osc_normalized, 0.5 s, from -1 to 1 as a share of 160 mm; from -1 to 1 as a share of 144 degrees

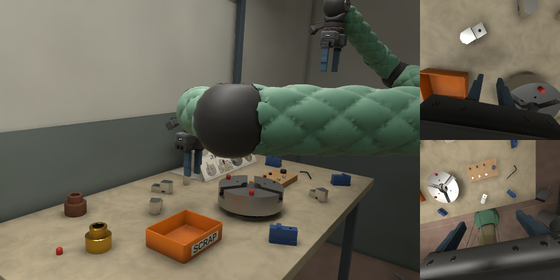R 605 -211 462, 0 0 -100, 0 -100 0, 110. L 838 249 136, 0 0 -100, -10 -99 0, 30. Base. Camera 208 1048 451, 57 -80 -21, -81 -59 5

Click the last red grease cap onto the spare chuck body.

[0.003, 0.003, -0.001, 0.000, 0.000, 0.000, -1.00, 0.176, 0.858, -0.018, -0.001, -0.003, 0.000, 0.38, 0.000, 0.000, 0.000]
